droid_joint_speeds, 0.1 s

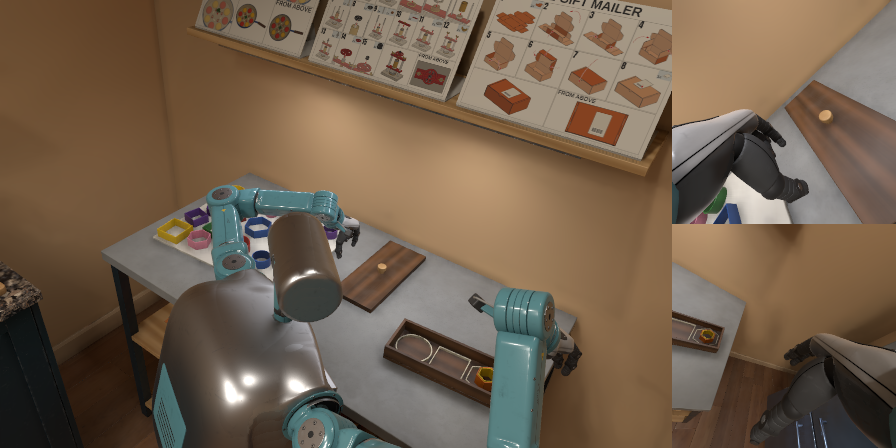R joints 145 64 -67 97 95 -115 35, 436 -363 390, 0 0 -100, 100 0 0, 96, tips 15 -12 123, 21 106 124, 4 106 125. L joints 110 82 -85 123 62 -84 68, 508 409 101, 1 0 -100, -89 -46 0, 39, tips 15 -9 124, 15 -84 126, 6 -43 74. Torso joints 169. Base. Camera -190 -759 1110, 40 72 -56, 89 -45 6

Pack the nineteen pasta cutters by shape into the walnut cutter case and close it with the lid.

[0.00, 0.00, 0.00, 0.00, 0.00, 0.00, 0.00, 0.00, 0.000, 0.000, 0.000, 0.000, 0.000, 0.000, 0.000, 0.000, 0.000, -0.09, 0.49, 0.10, -0.31, 0.09, 0.26, -0.52, 0.59, 0.000, 0.000, 0.000, 0.000, 0.000, 0.000, 0.000, 0.000, 0.000, 0.000, 0.000, 0.000, 0.00]
